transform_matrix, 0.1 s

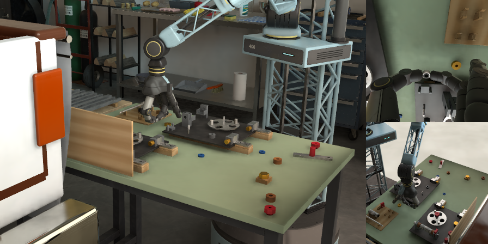R 710 -4 46, 0 0 -100, -94 -34 0, 14, tips 0 -21 157, 30 109 170, 0 16 159, -30 109 170. Base. Camera 1804 1549 674, -59 -75 -32, -79 61 2
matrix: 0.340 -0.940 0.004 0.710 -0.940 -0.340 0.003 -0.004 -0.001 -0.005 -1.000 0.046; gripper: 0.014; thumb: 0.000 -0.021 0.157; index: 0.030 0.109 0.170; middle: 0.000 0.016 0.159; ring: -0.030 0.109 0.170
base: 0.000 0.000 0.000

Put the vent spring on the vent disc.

matrix: 0.405 -0.914 0.004 0.691 -0.914 -0.405 0.003 0.012 -0.001 -0.005 -1.000 0.084; gripper: 0.000; thumb: 0.000 -0.019 0.156; index: 0.030 0.108 0.170; middle: 0.000 0.011 0.157; ring: -0.030 0.108 0.170
